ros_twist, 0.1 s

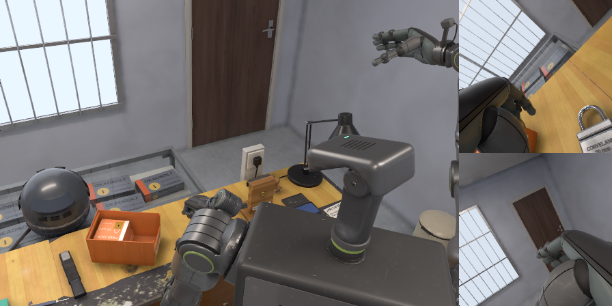R 700 -17 797, 4 91 -42, 99 3 16, 114, tips 18 -13 147, 25 124 148, 5 125 149, -15 125 145, -33 123 122. L 534 465 119, -9 28 -96, -67 -73 -15, 52, tips 19 -8 148, 18 -103 149, 7 -52 89, -12 -48 79, -25 -46 71. Camera -501 81 1195, 80 21 -57, 29 -96 5

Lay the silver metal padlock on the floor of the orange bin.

right_twist: {linear: {x: 0.000, y: 0.000, z: 0.000}, angular: {x: 0.00, y: 0.00, z: 0.00}}
right_gripper: {position: 0.114}
right_thumb: {thumb_x: 0.000, thumb_y: 0.000, thumb_z: 0.000}
right_index: {index_x: 0.000, index_y: 0.000, index_z: 0.000}
right_middle: {middle_x: 0.000, middle_y: 0.000, middle_z: 0.000}
right_ring: {ring_x: 0.000, ring_y: 0.000, ring_z: 0.000}
right_little: {little_x: 0.000, little_y: 0.000, little_z: 0.000}
left_twist: {linear: {x: 0.045, y: -0.113, z: -0.103}, angular: {x: -0.15, y: 0.26, z: -0.30}}
left_gripper: {position: 0.052}
left_thumb: {thumb_x: 0.000, thumb_y: 0.000, thumb_z: 0.000}
left_index: {index_x: 0.000, index_y: 0.000, index_z: 0.000}
left_middle: {middle_x: 0.000, middle_y: 0.000, middle_z: 0.000}
left_ring: {ring_x: 0.000, ring_y: 0.000, ring_z: 0.000}
left_little: {little_x: 0.000, little_y: 0.000, little_z: 0.000}
